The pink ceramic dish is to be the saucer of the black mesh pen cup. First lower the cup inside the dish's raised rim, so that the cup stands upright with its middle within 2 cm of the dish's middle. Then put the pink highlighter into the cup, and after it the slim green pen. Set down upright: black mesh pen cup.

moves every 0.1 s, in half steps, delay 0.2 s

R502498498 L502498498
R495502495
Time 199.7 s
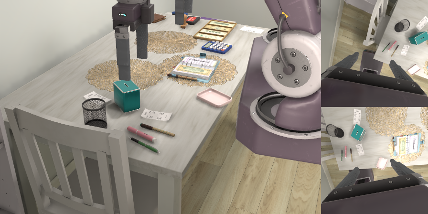C531 R519598548500600500527500596110e562501510 L486598458500600500527500596110e532503422

R488506490
R472516480500498502500
R456524469500494502500
R439534459501486504500
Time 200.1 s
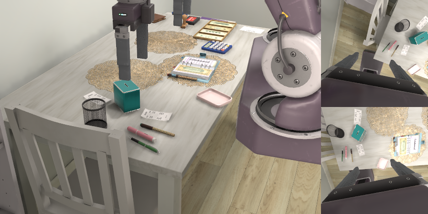C531 R517599547500600500527500596110e561501510 L486598458500600500527500596110e532503422

R425542451499478506500
R419546448499474508500
R416548447500472510500
R416548447500472510500
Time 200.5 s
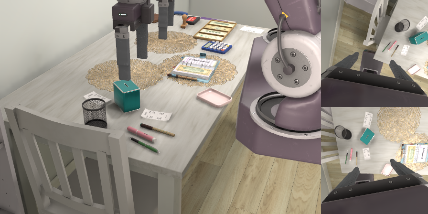C531 R503607538498600500515501599110e553505510 L486598458500600500527500596110e532503422

R416546445500472510500
R416546445500472510500
R414548445498470511500
R414550447498470511500
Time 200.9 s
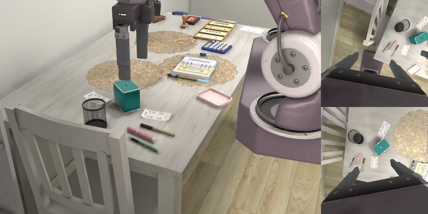C531 R485617527492600499495501600110e541512509 L486598458500600500527500596110e532503422

R416550447500472510500
R418552446500474510500
R421554448499474508500
R430554457499478508500
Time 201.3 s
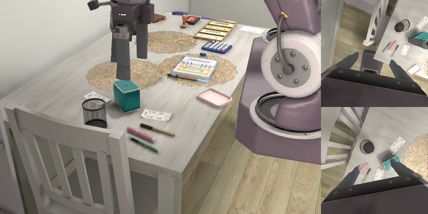C531 R467628516488599496474501597110e529524506 L486598457500600500527500596110e532503421

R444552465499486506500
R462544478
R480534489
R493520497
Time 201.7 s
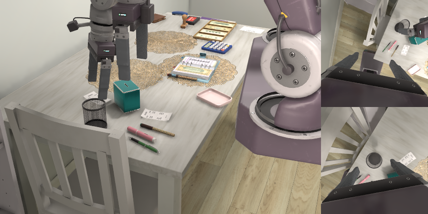C531 R454640508485599493462500592110e519539502 L486598457500600500527500596110e532503421

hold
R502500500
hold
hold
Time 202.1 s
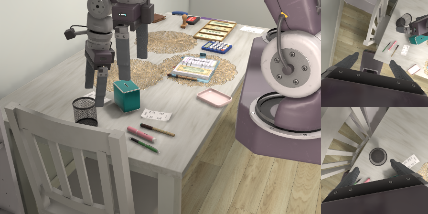C531 R452644507484599493462500592110e517544502 L486598457500600500527500596110e532503421

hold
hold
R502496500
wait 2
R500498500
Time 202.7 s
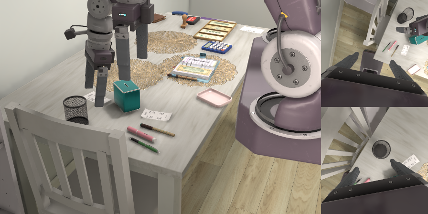C531 R452644507484599493462500592110e517544502 L486598457500600500527500596110e532503421

R494496501500502502500
R486496502499506506500
R477496506498514511500
R471496509496520513500
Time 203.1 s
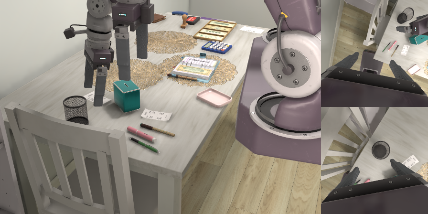C531 R451644507483598493463500593110e517544502 L486598457500600500527500596110e532503421

R465498508495526517500
R459502509495530519500
R455518509496524515500
R455534507498514511500
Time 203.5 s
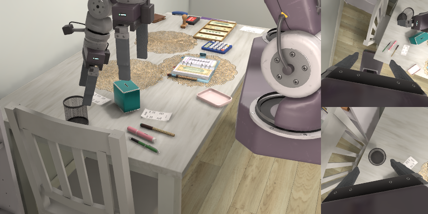C531 R444644509472596494478500598110e517545503 L486598457500600500527500596110e532503421

R466544503
R480544499500502502500
R488538498
R491532497
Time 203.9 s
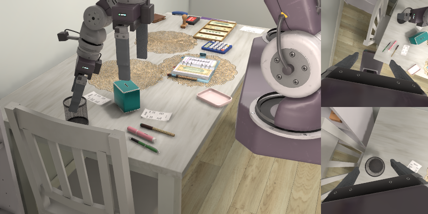C531 R436651510466594495487500599110e515556503 L486598457500600500527500596110e532503421

R493526497
R496522499
hold
R500502500
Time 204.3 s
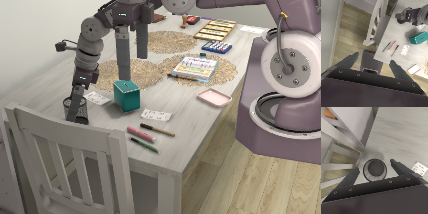C531 R434658510466594496488500599110e514566503 L486598457500600500527500596110e532503421

hold
hold
hold
R502498498500500502460
R502498498500500500460
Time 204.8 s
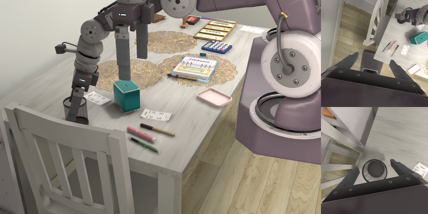C531 R433659510466594496488500599110e514569503 L486598457500600500527500596110e532503421

R502498500500500500460
R502498500500500500480
hold
hold
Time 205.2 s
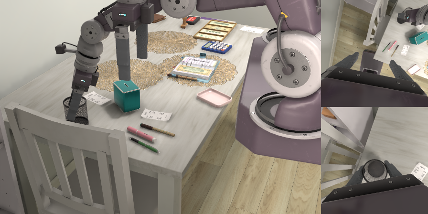C531 R433659510466594496488500599068e514569503 L486598457500600500527500596110e532503421

R504492499
R502484500500500500493
R502468500
R502452500
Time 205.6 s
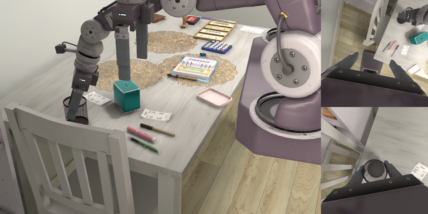C531 R433659510466594496488500599068e514568503 L486598457500600500527500596110e532503421

R508432501500498500500
R519412503500496500500
R536402510500492500500
R560408519500486500500
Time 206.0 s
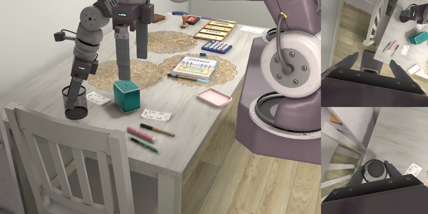C531 R434648510466594495487500599068e514559503 L486598457500600500527500596110e532503421

R581424527500482498500
R596444531500478498500
R605464536500476498500
R611480537500474498500
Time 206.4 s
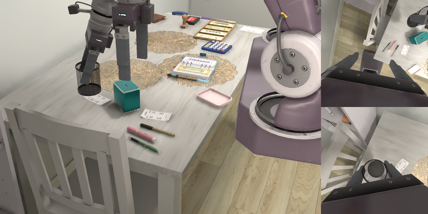C531 R447630515466594492477500597068e522535506 L486598457500600500527500596110e532503421

R613490536500474498500
R614496538502476498500
R612498539502476498500
R613500536500476498500
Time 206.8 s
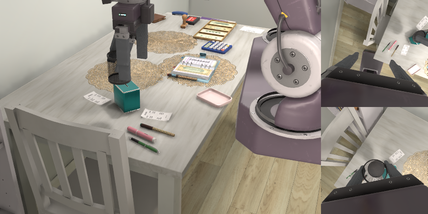C531 R470626522468594486459500591068e533521512 L486598457500600500527500596110e532503421

R613500536500476498500
R613500536500476498500
R613500536500474498500
R614500538502474498500
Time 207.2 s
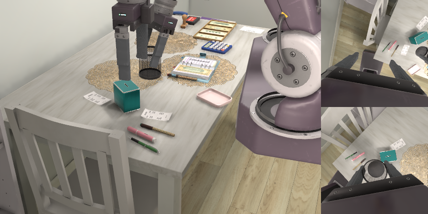C531 R493626531470594481444500583068e544514518 L486598458500600500527500596110e532503421

R614502538502476498500
R613504536502476498500
R611510537500476498500
R611520537500474498500
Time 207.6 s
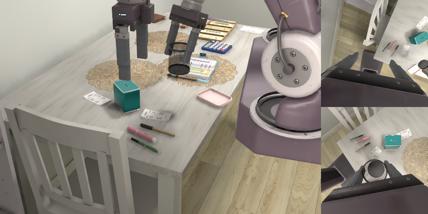C531 R516627539474594476431499572068e555511525 L486598458500600500527500596110e532503421

R605538534502476498500
R594558529502480498500
R571572523502486498500
R543578513502490498500
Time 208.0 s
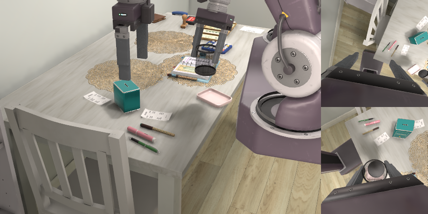C531 R538633546479594472419499559068e565513534 L486598458500600500527500596110e532504422

R519568505
R506548501
R502526500
R502510498
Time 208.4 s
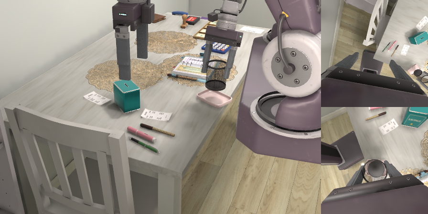C531 R546648549481594471416500554068e567524545 L486598458500600500527500596110e532503421

hold
hold
hold
R502508500
R500522500
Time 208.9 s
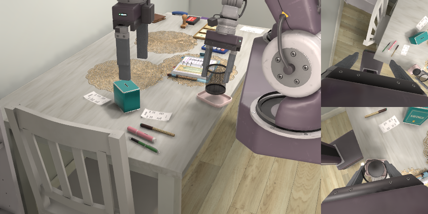C531 R546650549481594471416500554068e566527547 L486598458500600500527500596110e532503421

R500528498
R502526498
R502520498
R500514498
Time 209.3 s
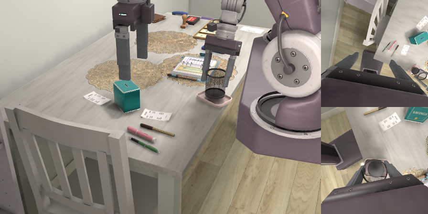C531 R546655549481594471416500554068e565530549 L486598458500600500527500596110e532503421

R500506498
hold
hold
R502498498500500500540
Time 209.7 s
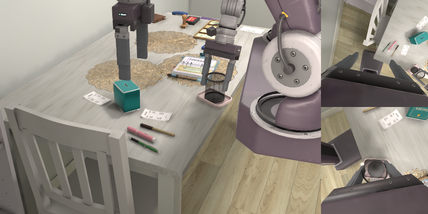C531 R546658549481594471416500554068e565533550 L486598458500600500527500596110e532503421

R502498498500500500540
R502498498500500500540
hold
R500496500
R500486500
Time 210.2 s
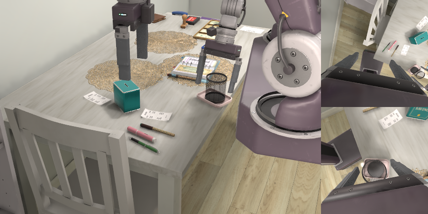C531 R546658549482594471416500554110e565533550 L486598458500600500527500596110e532503421

R502472500
R500450498
R491436493500502500500
R464444475499510496500
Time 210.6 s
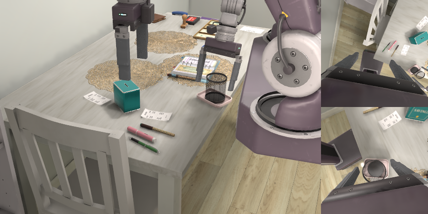C531 R546655549482594471416500554110e565531549 L486598458500600500527500596110e532503422

R438462457501520492500
R434480456502528488500
R445490462502532488500
R452496467502536488500
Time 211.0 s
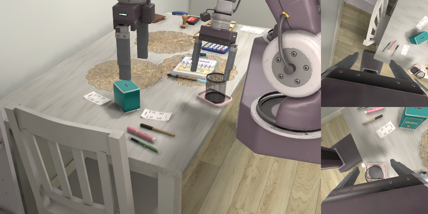C531 R539645545482595473420502561110e561521541 L486598458500600500527500596110e532503422

R456498469502536488500
R456500469502536486500
R456500469502536486500
R456500469502536486500
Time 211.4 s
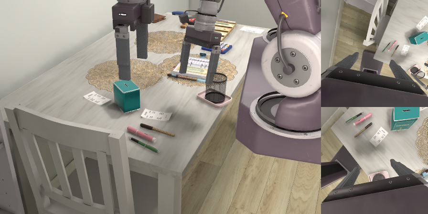C531 R528644538486597479439508578110e552519533 L486598458500600500527500596110e532503422

R456500469504536485500
R456500469504536485500
R458502468502536488500
R456502469502536488500
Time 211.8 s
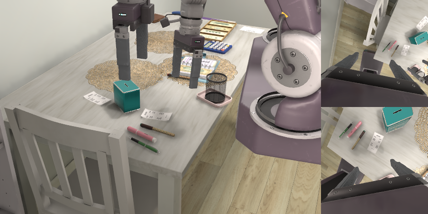C531 R519644531493598484462512592110e543519525 L486598458500600500527500596110e532503422

R456502469502536486500
R458500468502536486500
R458500468502536488500
R458502466504536485500
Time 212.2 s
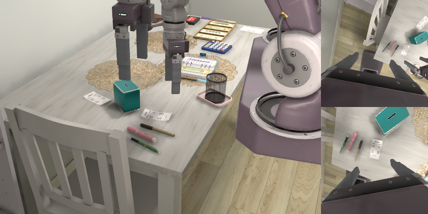C531 R509645525500599487488513598110e536522518 L486598458500600500527500596110e532503422

R456502467504536485500
R458504466502536486500
R458504466502536488500
R458504466502536488500
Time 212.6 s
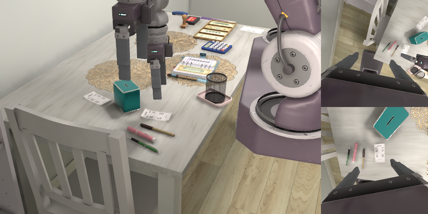C531 R500646518508599488516510598110e529526512 L486598457500600500527500596110e532503422

R458504466502536488500
R456508465502536486500
R453512463502534486500
R451518459502528489500
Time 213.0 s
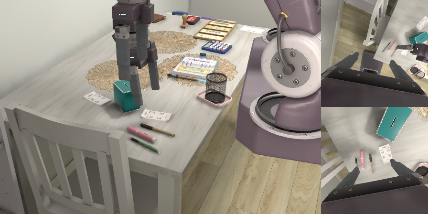C531 R491647511515598487542506591110e523534508 L486598457500600500527500596110e532503421

R453524461501520494500
R469528473500510498500
R488526488
R499516496
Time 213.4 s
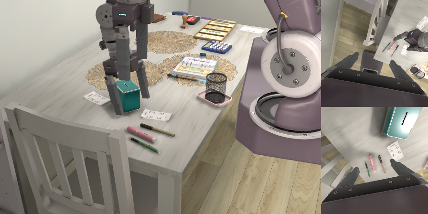C531 R480651503521597485560499580110e517547503 L486598457500600500527500596110e532503421

hold
hold
hold
R502506500500500500460
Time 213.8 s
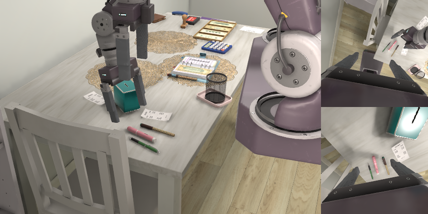C531 R479655502521597484561500579110e515551503 L486598457500600500527500596110e532503421

R504516499500500500460
R504524499500500500460
R506528499500500502460
R506530497500500502460
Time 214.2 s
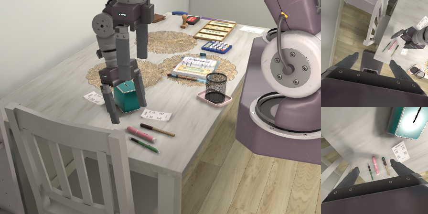C531 R479657502521597484561500579098e515552503 L486598457500600500527500596110e532503421

R506528497500502500460
R506526497500500500460
R504522497
R502520498500500502480
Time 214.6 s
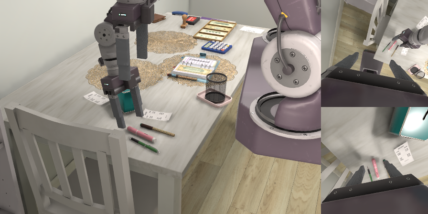C531 R480663501521597484561500579070e515557503 L486598457500600500527500596110e532503421

R502516498
R504516497
R504514497
R502508500
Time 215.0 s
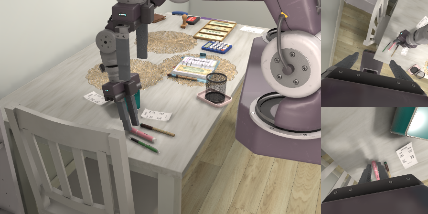C531 R480668501520597484561500579023e514560503 L486598457500600500527500596110e532503421

hold
hold
hold
R502498500500500500477
